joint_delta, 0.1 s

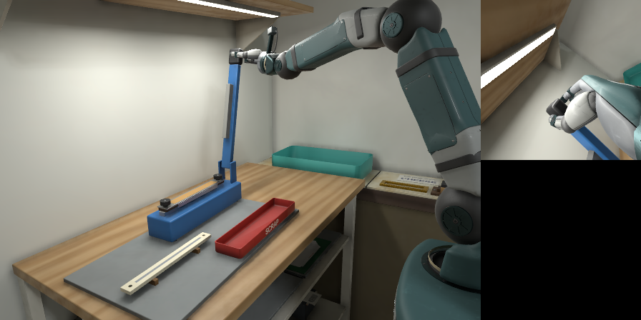R joints 28 20 86 -20 99, 721 -318 471, 98 15 15, 16 -98 -8, 12, tips 16 28 123, 16 65 124, 6 45 63. Torso joints 486. Base. Camera 100 649 435, 52 -81 -26, -85 -53 -4

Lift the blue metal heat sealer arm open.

R519524479497540488t501512497i502490497m500500500 B500500500
